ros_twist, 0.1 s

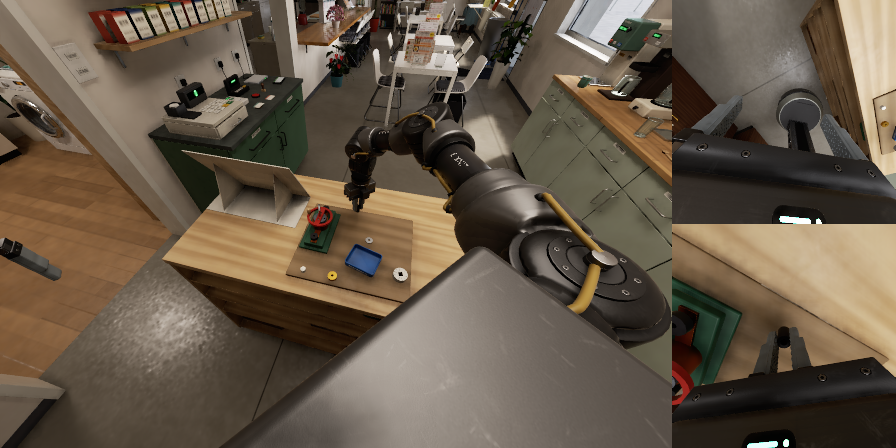R 591 -479 68, -1 1 -100, -11 -99 -1, 17. L 549 315 360, 0 0 -100, 0 -100 0, 110. Head -35 49. Camera 114 -45 710, 54 -37 -76, -57 -82 0

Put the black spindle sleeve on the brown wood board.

right_twist: {linear: {x: -0.004, y: -0.019, z: -0.086}, angular: {x: 0.00, y: 0.00, z: 0.00}}
right_gripper: {position: 0.000}
left_twist: {linear: {x: 0.000, y: 0.000, z: 0.000}, angular: {x: 0.00, y: 0.00, z: 0.00}}
left_gripper: {position: 0.110}
head: {pan: 0.00, tilt: 0.00}
